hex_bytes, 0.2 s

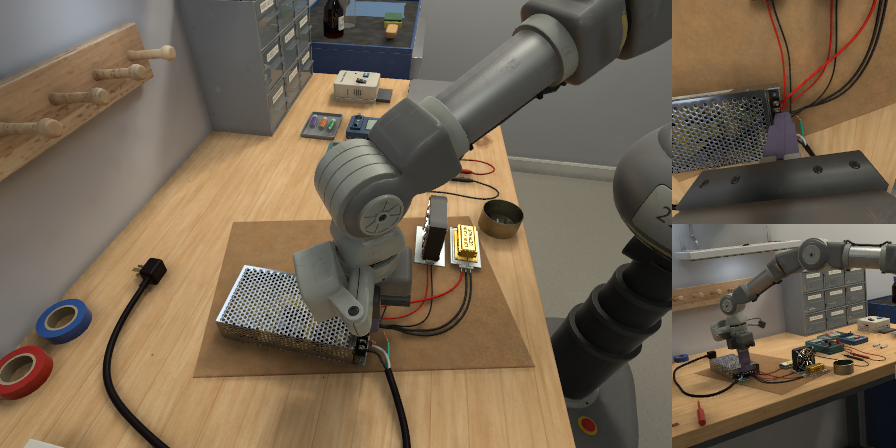R 43 419 261, 10 99 4, 99 -9 -15, 0. Camera 1360, -1 69 73, 100 1 0

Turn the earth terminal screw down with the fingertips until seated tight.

7F97FE8487FA7F886AFFF
